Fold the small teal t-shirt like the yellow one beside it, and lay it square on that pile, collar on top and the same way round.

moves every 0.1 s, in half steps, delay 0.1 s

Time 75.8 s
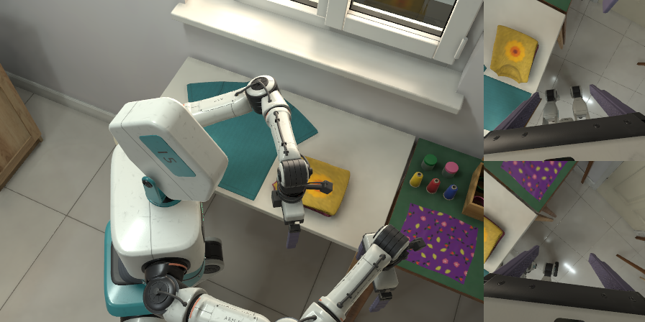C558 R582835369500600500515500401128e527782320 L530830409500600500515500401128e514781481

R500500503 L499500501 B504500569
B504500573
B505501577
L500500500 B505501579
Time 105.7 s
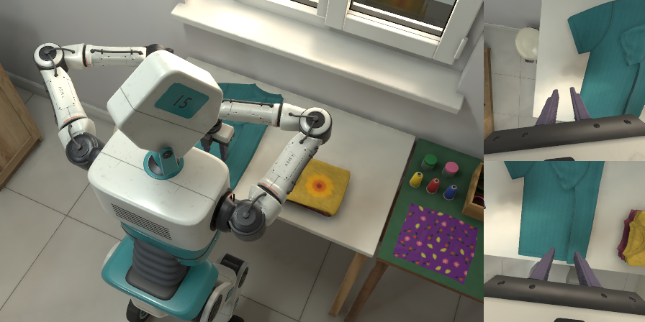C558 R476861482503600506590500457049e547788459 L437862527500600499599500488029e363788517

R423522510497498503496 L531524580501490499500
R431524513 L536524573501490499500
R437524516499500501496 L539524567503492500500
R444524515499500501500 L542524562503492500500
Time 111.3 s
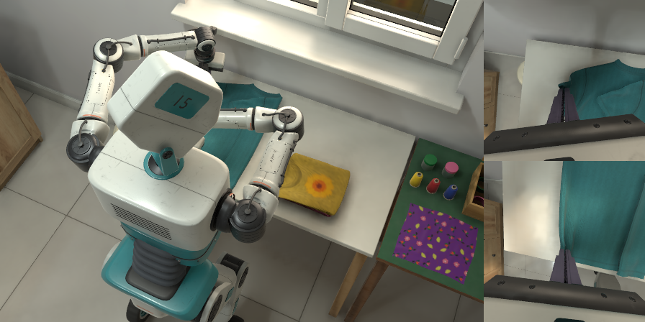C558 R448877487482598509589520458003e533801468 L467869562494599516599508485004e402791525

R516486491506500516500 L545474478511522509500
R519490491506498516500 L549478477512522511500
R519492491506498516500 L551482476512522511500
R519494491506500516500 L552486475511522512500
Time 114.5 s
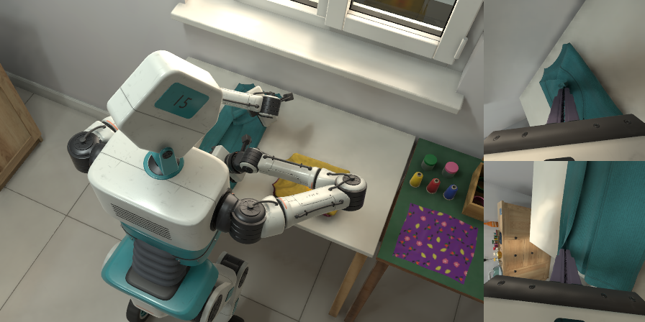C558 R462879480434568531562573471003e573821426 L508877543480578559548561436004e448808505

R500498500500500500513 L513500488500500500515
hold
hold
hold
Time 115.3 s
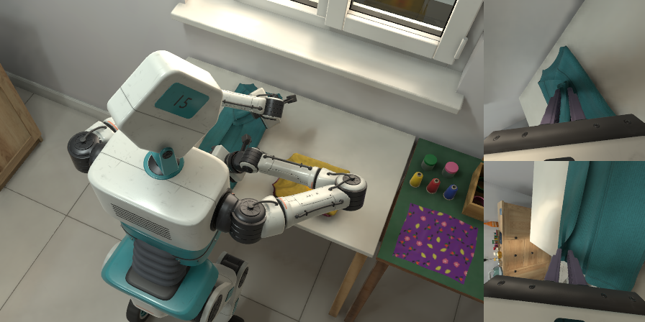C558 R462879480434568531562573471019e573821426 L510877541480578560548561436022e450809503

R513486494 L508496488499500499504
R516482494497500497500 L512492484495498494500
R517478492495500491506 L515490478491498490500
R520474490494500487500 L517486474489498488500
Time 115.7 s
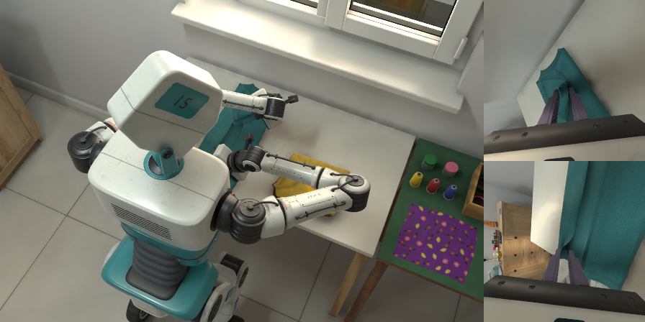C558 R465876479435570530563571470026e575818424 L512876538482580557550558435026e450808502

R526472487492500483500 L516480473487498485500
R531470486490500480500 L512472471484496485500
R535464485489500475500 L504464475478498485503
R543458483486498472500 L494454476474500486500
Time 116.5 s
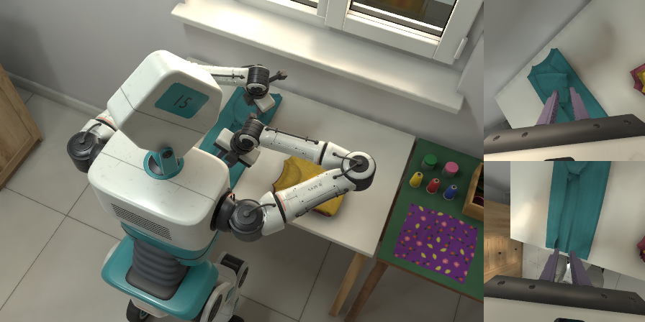C558 R483859472465592517584539461029e574795427 L510859528500595530557524422029e437801514

hold
L500502500
hold
hold
hold
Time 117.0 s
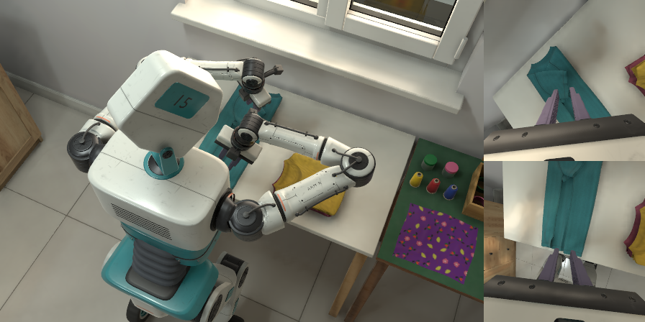C558 R485857471469594514585534460029e573791428 L509857527501596526556521420029e434801516

R503500497501494499500 L487500501500504500500
R506500495501490499500 L473498503497506500500
R506500492503486497500 L461498505497508500500e462496521
R509500492502482496500 L456498502499512501500e455494522
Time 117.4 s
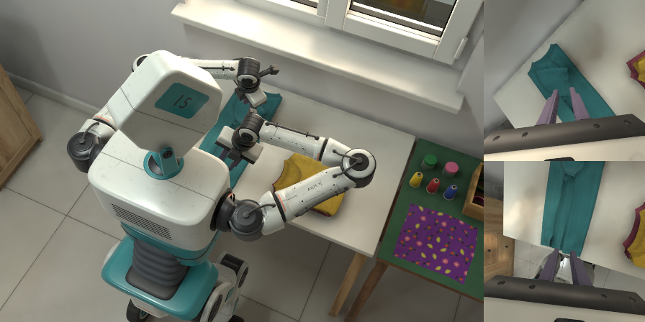C558 R486857470469594514587534465029e574792428 L505857527502597525554520418029e430801517

R510500491503480495500 L449496497497514503500
R510500491503478495500 L444496494494516503500
R510502491503474495500 L440498490496518501500
R509504492503472495500 L437498484496518501500
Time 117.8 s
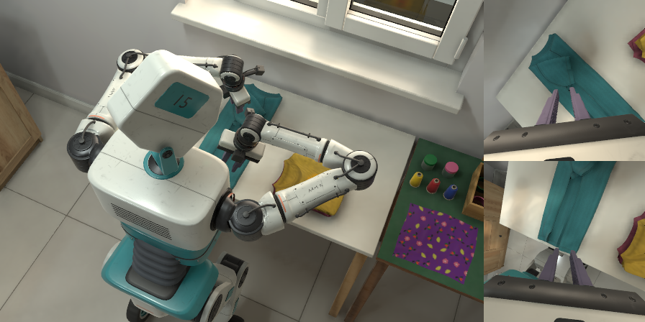C558 R488857468471595511593531480029e574792426 L493856527504597523544519412029e419801522

R508504491503470495500 L436498477494520503500
R509506492503468492503 L434500471494520503503
R507508493505468490500 L435504464494522503500
R505510493503466492500 L436504458493522504500
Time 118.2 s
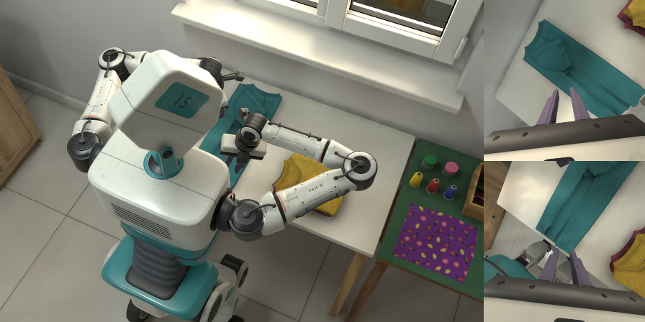C558 R490858466473596507596526503030e575793426 L479856521507598519530516406029e404802525

R505512493505466493500 L439506453493522504500
R503512495505466493500 L443510449494524503500e450502501
R502516496505464490500e492498518 L448512445494524503500
R500518497505464490500e487494522 L452514444493524504500
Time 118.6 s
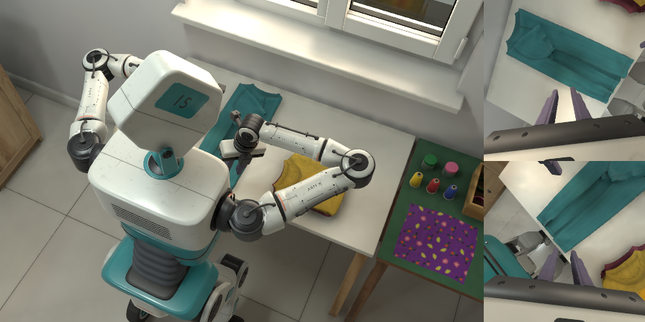C558 R491861465477597504593520529032e574794429 L466858510509599514512513402032e392804526

R499518499505464493500 L458516444493524504500
R497520500505464493503 L465520443494524503503
R497522500505466490500 L472522445494524503500
R496522498505466490500 L477526448494524503500
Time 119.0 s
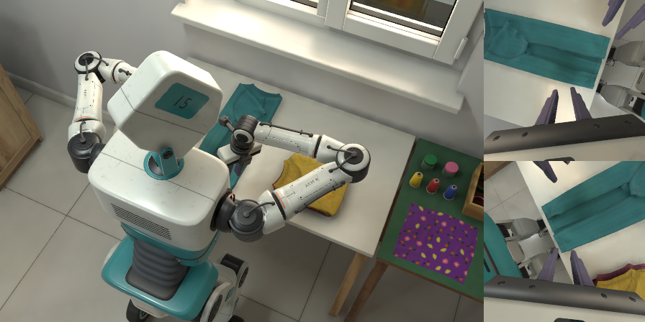C558 R491865465483598502583513555032e571794433 L458861498509599509494509401032e386806525

R497524500505466493500 L483528451494522503500
R496524501505468493500 L490528456494520503500
R496524501503470495500 L495530461494520503500
R496524501503472495500 L499530466494520503500
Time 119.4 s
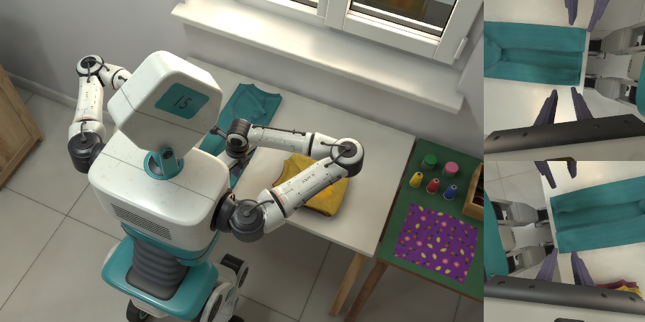C558 R490871465488599502567507574035e569796438 L455867488508600503477505403035e386810525

R496522501505474493500 L504530472496518501500
R496520501503476495500 L507530478496516501500
R496520501503480497500 L509528484496514501500
R497518503503482497500 L511526488499512501500
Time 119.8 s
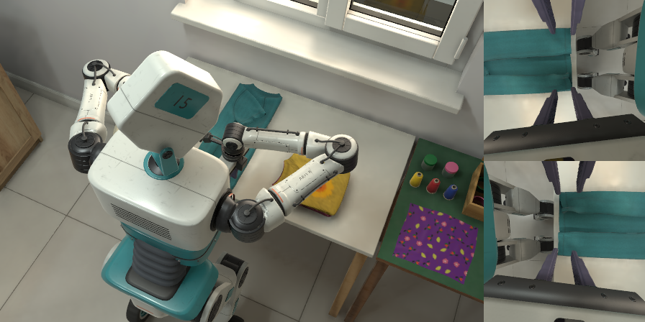C558 R489875465492600502552503586035e566798442 L455874482507600499465501407035e389814525

R499514501502484496500 L510522491499510501500
R499512501502488496500 L507518493497508500500
R499506501501494499500
R500502500 L501502499500502500500
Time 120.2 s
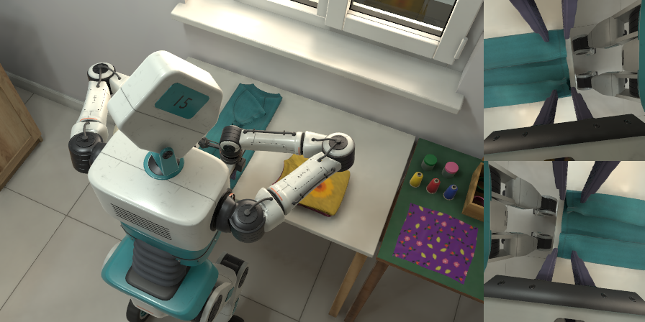C558 R488879465494600503542500591035e564800445 L457879480506600497458500409035e392818525

R500500500
hold
hold
R500502500 L501502501
R500504503 L503506503
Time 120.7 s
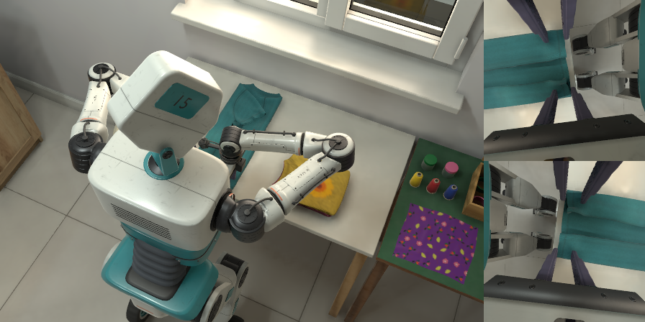C558 R488879466494600503542500591035e564800445 L457879480506600497458500409035e392818525

R500508503 L505508503
R500512503499500499500 L505510503501500501500
R501514501 L504512502
R501512501500500497500 L501514501
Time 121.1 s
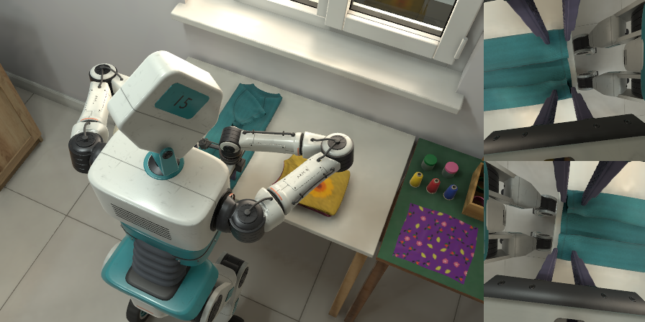C558 R488881466494600502542500591035e564801445 L459881481505600498457500409035e393818525

R500510500 L501512501
R500510500 L501510501
hold
R500504500500500500495 L500504500500500503495
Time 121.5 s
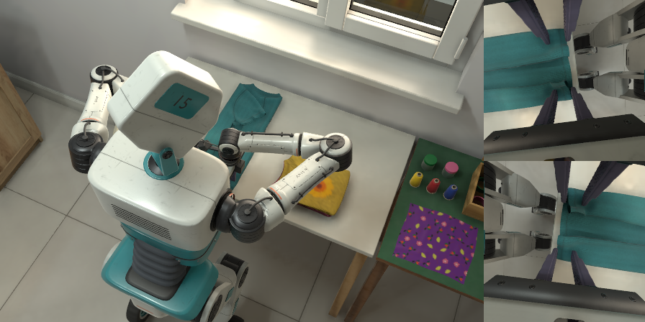C558 R488882466495600503542499591034e563802446 L459882481506600498458500409034e393820524

R501504501e499494501 L500504503
R501504504499500501490 L501504504500500500490
R503506506 L503504506500500500490
R504504504499500499496 L503504506500500500490
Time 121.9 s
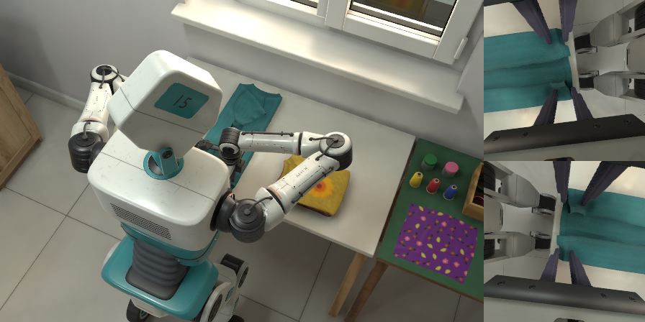C558 R488882467495600502542500591025e563801446 L459882481505600498457501410031e393819524

R504504504 L501504504499500501496
R503504506500500500495 L503504506499500501490
R504504507 L503504506500500500495
R504504504500500500496 L501504504500500500497
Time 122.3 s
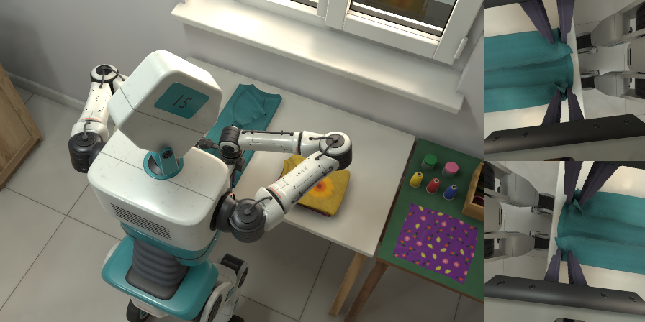C558 R489882468495600502542500591016e563801446 L460882482505600498457500410015e393819524

R504504504 L501506507
R504504504500500500496 L501504507500500500494
R504504507 L503504506
R504504507 L503506506
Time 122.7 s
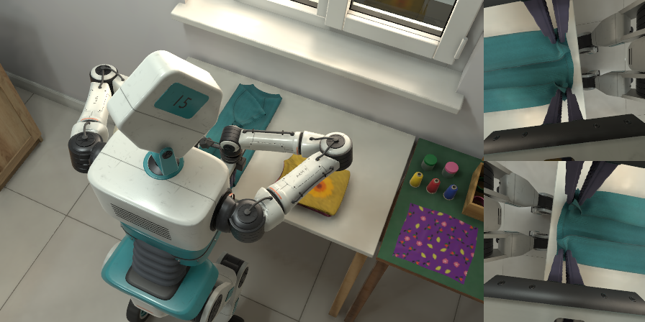C558 R489882469495600503542500591008e563801446 L460882483505600498457501410008e393819524

hold
L500504503
R503504503500502500495 L500504503500498500495
hold
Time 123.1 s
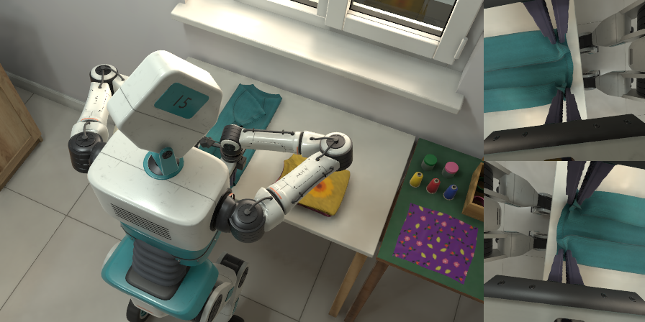C558 R489882469495600503542500591003e563801446 L460882484505600498457500409005e393819524

hold
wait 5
R504490504 L501490504
R505476509 L502476509
R507470510 L505470512
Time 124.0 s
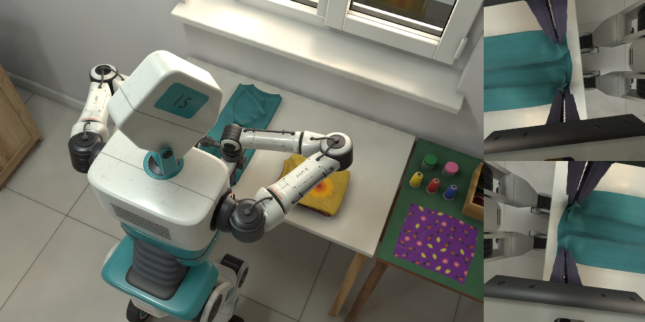C558 R490882470495600503543500591003e563800446 L460882484505600498458500409005e393819524

R505468512 L505468512
R508468515 L508468515
R509466519 L509466519
R512466522 L509466522
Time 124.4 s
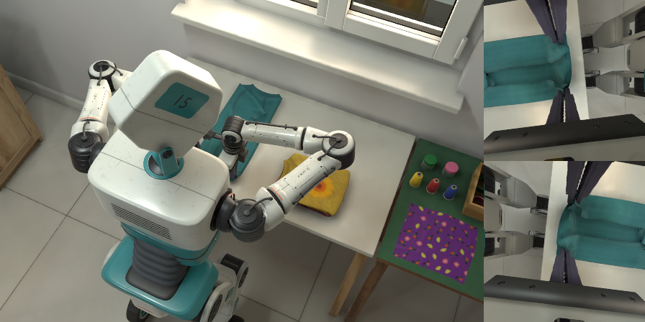C558 R491875472495600503543500590003e564797445 L462875487505600498458500409005e393815525

R513464526 L511464525
R513464529 L514464528
R514464533 L515464532
R518466538 L516466536
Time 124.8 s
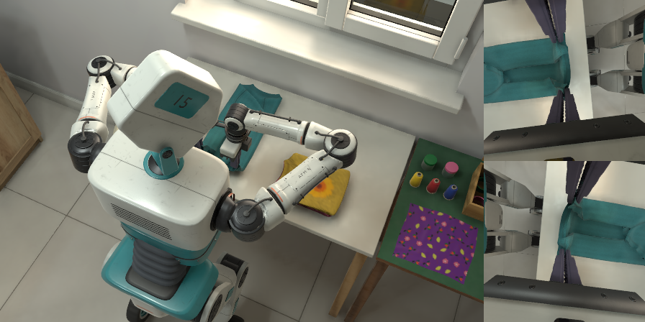C558 R494867478495600503543500590003e564793444 L464867492505600498458500409005e394810526

R518468538 L518468538
R510482523 L513480523
R504494507
L500500500
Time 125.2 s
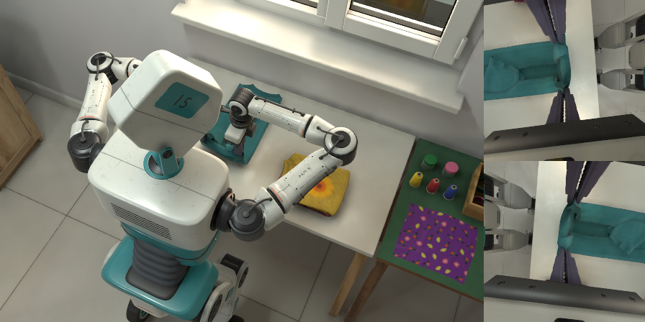C558 R497860485495600502543500590003e564791444 L467860499505600498458500409005e395807526

hold
hold
hold
R510488520e497490500 L510488520e499488501
R519476542e494486503 L519476542e501480499
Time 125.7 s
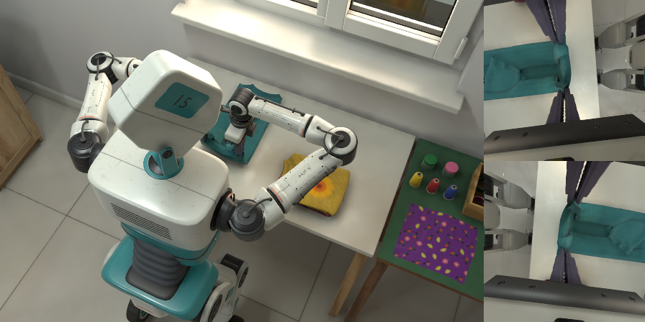C558 R497860485495600503543500590003e564791444 L467860499505600498458500409005e395807526

R525472552e494490505 L524472551500500497500
R525474555504500499500e493490507 L525474552503500497500
R527478557509500498500 L525478555507500496500
R528482558510500496500 L527482557510500496500
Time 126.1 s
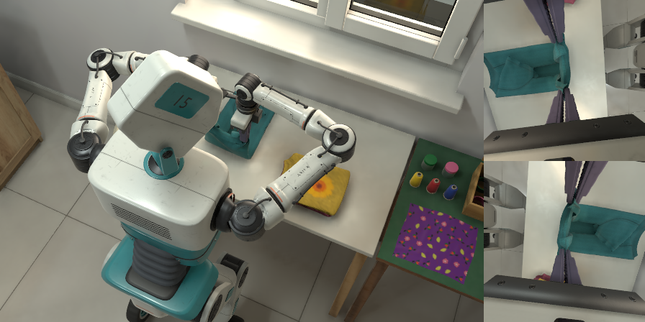C558 R502855495495600503543499590003e563788445 L472855509506600498458501409005e396803526

R529486560510500496500 L528486558512500495500
R528492561512502495500 L529492560512500495500
R528496561513502494500 L528496561512500492500
R528500561515500492500 L528498561513498494500
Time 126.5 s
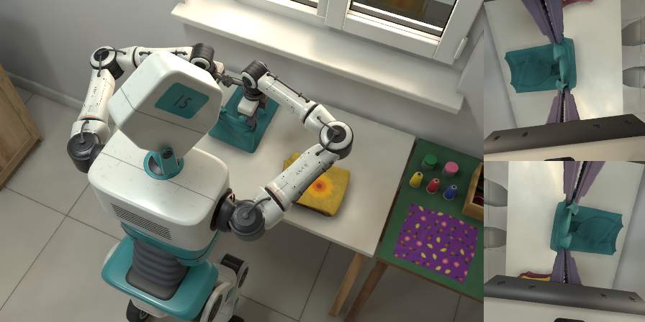C558 R508852508498599510543491590003e561788447 L478852522509599506458509410005e399801526

R529504560515500492500e493496507 L528504558515498492500
R528508558513502494500 L528508558515500492500
R527512557514502495500 L527512557515500492500
R525518555514500495500 L525516555515498492500
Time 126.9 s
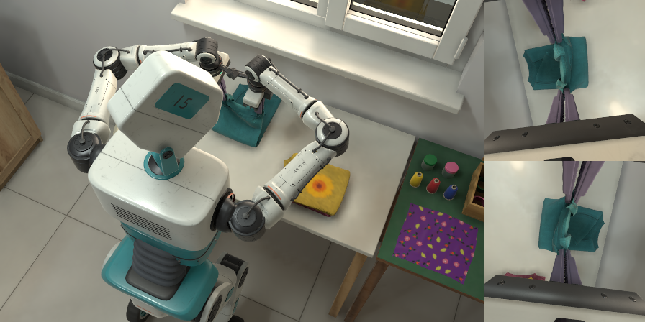C558 R514852521503598520543481588003e559788449 L484852535514598515459519411005e401801526

R525520552513500494500 L524520551513498494500
R523522549513502494500 L523522547513500494500e506508500
R522526545513502494500 L522526545512500495500e506504500
R522526542512500495500e497508503 L519528542510500493500e507510499
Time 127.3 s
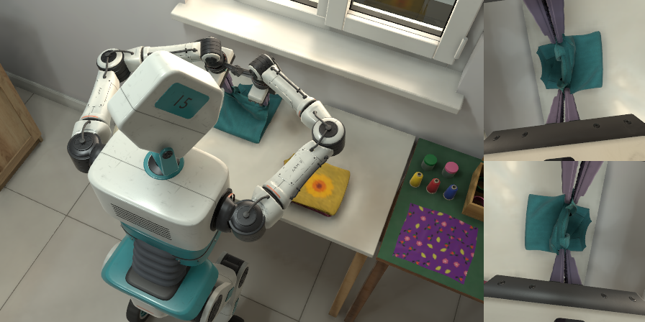C558 R519857533507595529542471586003e557791451 L489857546518595524461529413005e403803526

R519528539509500498500e494512508 L518528538509500495500
R515530535506500497500e494520508 L517530533507500496500
R514532531506500497500 L515532529504498496500
R513532526 L513534526503498497500
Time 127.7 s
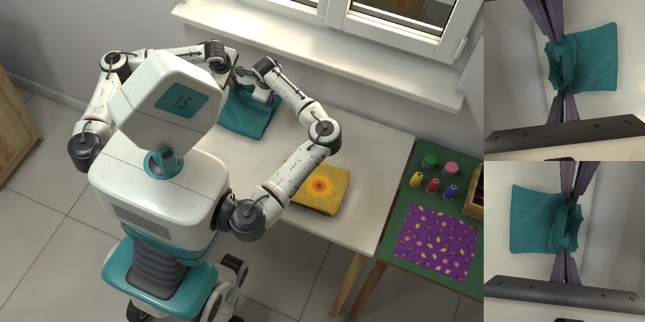C558 R523863542509593535542465584003e555794454 L493863555521593530462536415005e405806525

R510532523 L510532523
R510532520 L509530519
R509530516 L508530517501500499500
R506528513 L506530513
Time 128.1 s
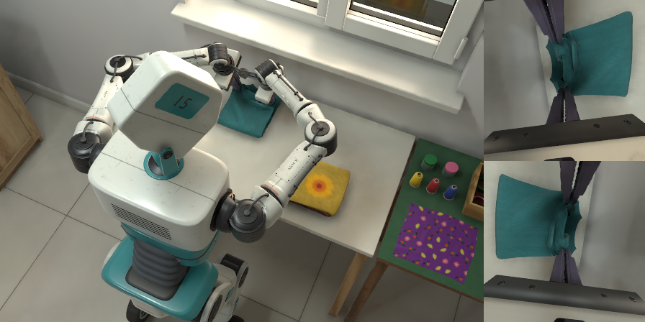C558 R526870547510593536541463583003e553799456 L496870560521593531463537415005e408810525

R504528510 L504528510
R505524509 L505522509
R501514504 L504514504
hold
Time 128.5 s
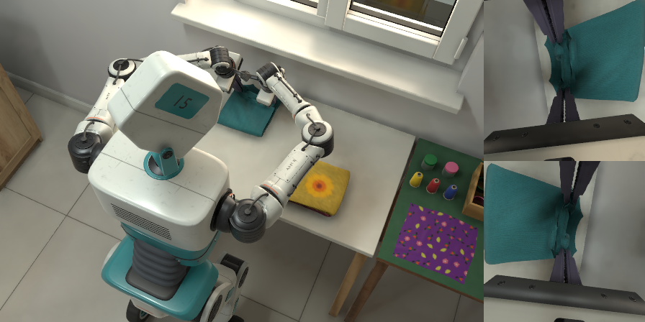C558 R527876549510593536541463583003e552803457 L497876562522593531463537415005e409813524

R500500500
hold
L499500501
hold
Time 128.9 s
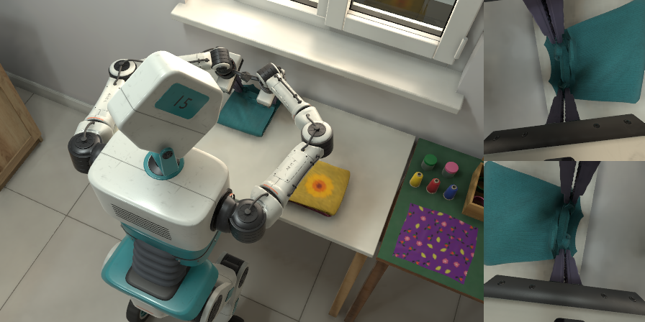C558 R527877549510593536541463583003e552803457 L497877563522592531463537415005e409813524

R500500500500500500515 L500500500500500500513
hold
hold
hold
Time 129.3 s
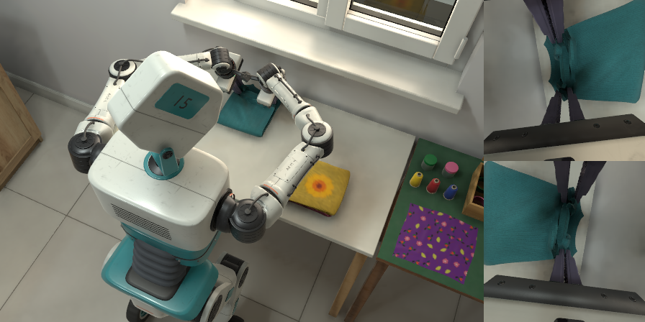C558 R527877549510593536541463583003e552803457 L497877563522593531463537415018e409813524

hold
hold
R500498503503502500506 L501498501501500499506
R501492504506502497500 L503492506506500497500
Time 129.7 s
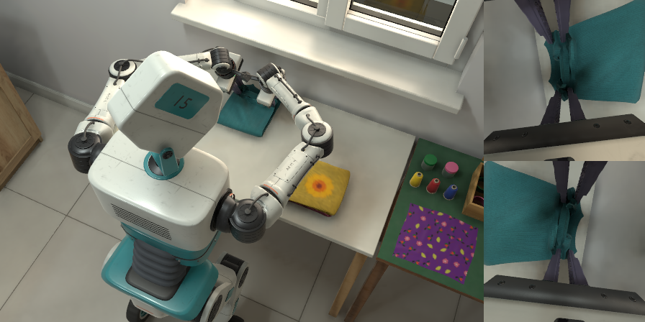C558 R527877550510593536541463583024e552803457 L497877563522592531463538415024e409813524

R504486507507500496504 L502488509507500496504
R505482509509500495500 L504482507507500496500
R503478506507500496500 L501478504507500496500
R499472499506500497500 L499472499506500497500
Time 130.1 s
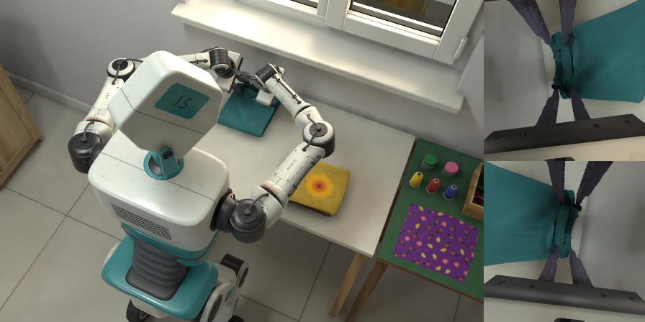C558 R528874551513590542541457581028e553802457 L498874564524590536464543417028e408812524

R496472493 L496472493
R495478488500500500500e504482496 L496478490
R494482484496500501500e505480493 L492482485497500503500
R490480477494500503500 L490480480494500503500
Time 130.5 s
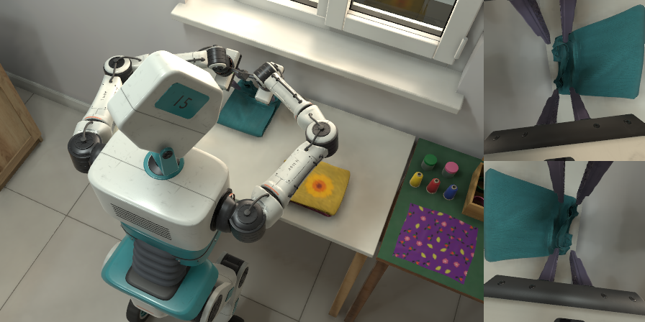C558 R527868549513589543540456580028e554799455 L497868563525589538465544418028e406810525

R486478469493500504500 L487478471493500504500
R481478461490500504500 L482478462491500505500
R476480452490500504500 L480480454491500505500
R472486445490500504500 L477484448491500505500e489484502
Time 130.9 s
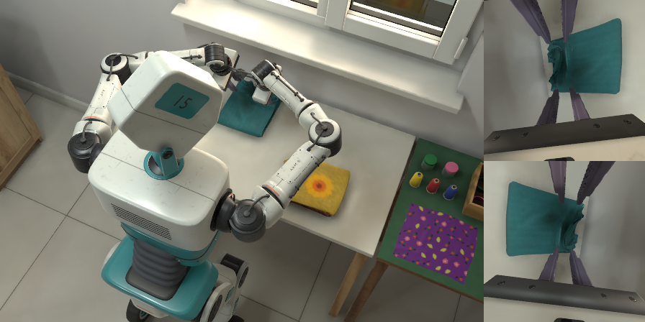C558 R523863542511592538541461582028e556795453 L494863555522592533463539415028e404808525

R471492440490498504500 L475492445491500505500
R469498439490498504500 L475500442490500507500
R469506439490500504500 L475508442490502507500
R472514442488500505500e508496491 L475514445490502507500
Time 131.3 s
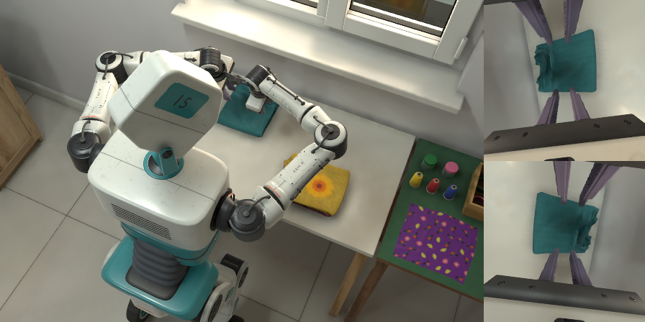C558 R517862529509595532542468585028e559793450 L488862543519595527462532413028e401806526

R475520448488500505500 L477520451488500505500
R478526455490500504500 L482526459490500507500
R482530465490500504500 L486528467491500505500
R489532475491498502500 L489530475493500504500
